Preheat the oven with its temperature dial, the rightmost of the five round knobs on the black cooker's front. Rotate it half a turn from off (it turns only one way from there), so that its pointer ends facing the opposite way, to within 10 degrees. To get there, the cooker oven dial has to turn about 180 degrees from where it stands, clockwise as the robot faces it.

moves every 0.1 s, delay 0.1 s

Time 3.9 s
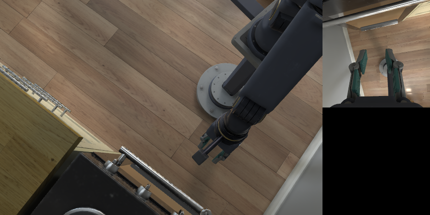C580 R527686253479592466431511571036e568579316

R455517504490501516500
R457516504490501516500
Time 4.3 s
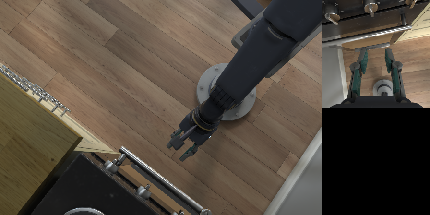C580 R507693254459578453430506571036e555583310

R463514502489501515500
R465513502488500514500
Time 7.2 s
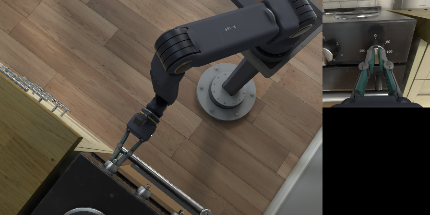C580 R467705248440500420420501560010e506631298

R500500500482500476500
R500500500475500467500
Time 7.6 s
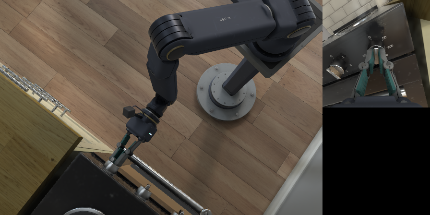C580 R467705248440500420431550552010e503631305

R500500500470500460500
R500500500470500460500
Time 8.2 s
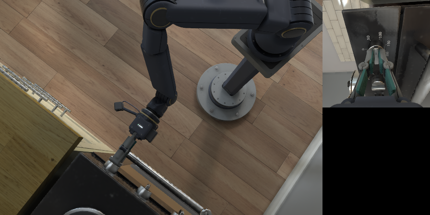C580 R467705248439500420509599493010e497638325

R500500500469500460500
R500500500469500460500
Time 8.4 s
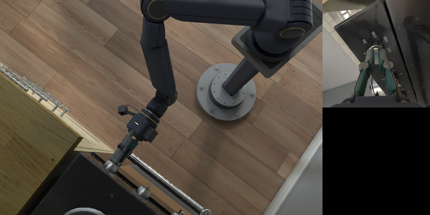C580 R467705248439500420538588471010e496641331

R500500500469500460500
R500499500470500461500e500515520
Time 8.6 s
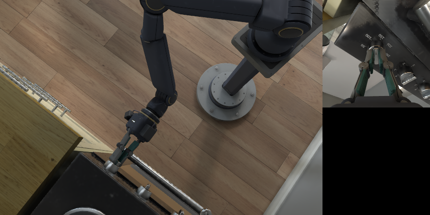C580 R467705248439500420562563453010e496645337

R500499500474500467500e501508510
R500499500479500474500e500503504
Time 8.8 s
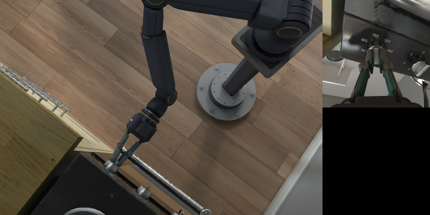C580 R467705248440500420576531443010e496649342

R500499500486500482500e500499499
R500499500491500489516e500499499
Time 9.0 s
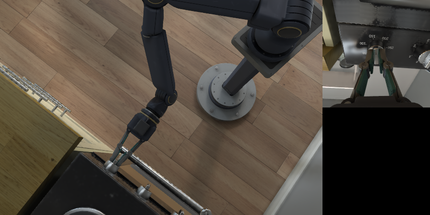C580 R467705248440500420579509440010e496649343

R500499500496500495500
hold
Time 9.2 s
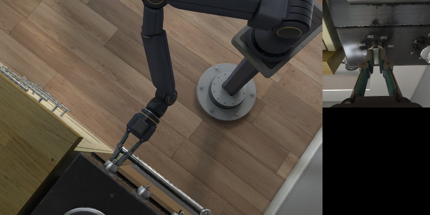C580 R467705248440500420580501440010e496649343

hold
R500499500500500500500
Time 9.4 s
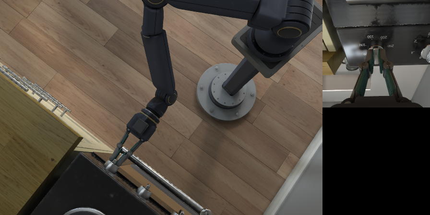C580 R467705248440500420580500440011e496649343

hold
R499501500
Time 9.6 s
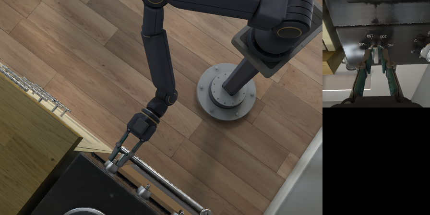C580 R467705248440500420580500440023e496649343

hold
hold
hold
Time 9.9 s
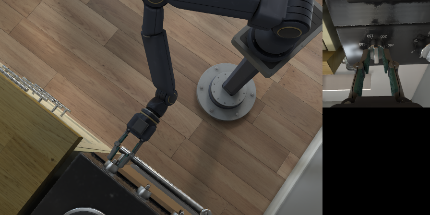C580 R467705248440500420580500440026e496649343

R503501504500500500540
R507501510500500500540
R512500516500500500540e502490503
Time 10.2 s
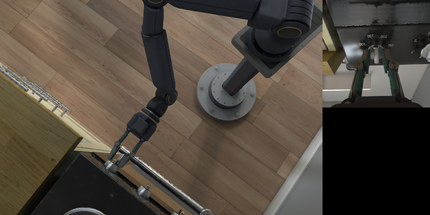C580 R468705249439500420580500439026e496649343

R516499520500500500540e502486501
R517500521500500500540e502487501
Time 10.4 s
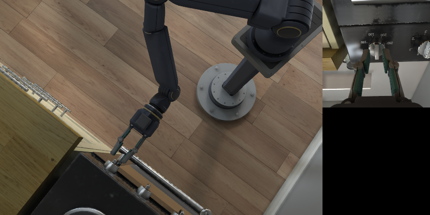C580 R470705252439500420580500439026e496647345

R515500521500500500540e502489500
R512500515500500500540e502493501
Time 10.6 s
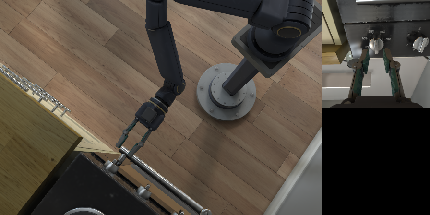C580 R474705257439500420580500439033e497644345

R508500509500500500540e501497503
R503500505499500500540
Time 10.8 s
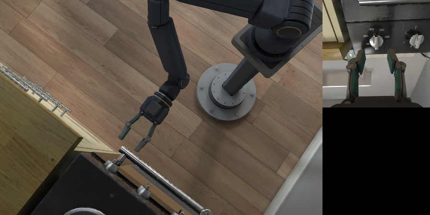C580 R477705261440500420580500440050e497643345

R500500502500500500538
R500500500
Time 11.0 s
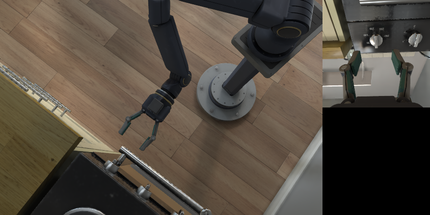C580 R478705262440500420580500440067e497643346

hold
hold
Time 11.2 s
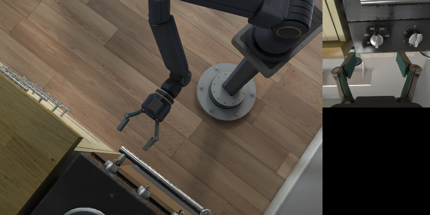C580 R478705262439501420580500439085e498642346

hold
hold
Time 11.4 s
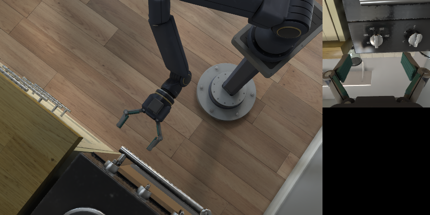C580 R478705262439500420580500439096e498642346

hold
hold
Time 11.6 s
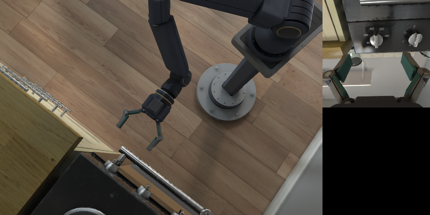C580 R478705262440500420580500440096e498642346

hold
hold
